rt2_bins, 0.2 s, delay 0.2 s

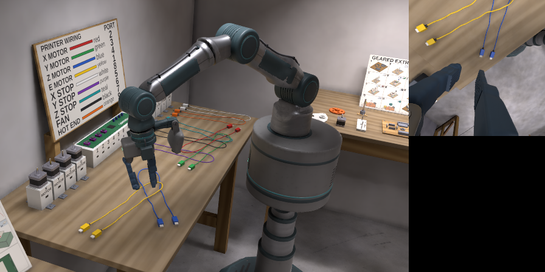R 321 613 1024, -13 -10 -99, -78 -60 16, 33. Base. Camera -158 1588 1701, 29 -85 -43, -93 -35 7

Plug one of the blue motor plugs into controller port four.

0 128 128 128 128 128 128 161 130 118 129
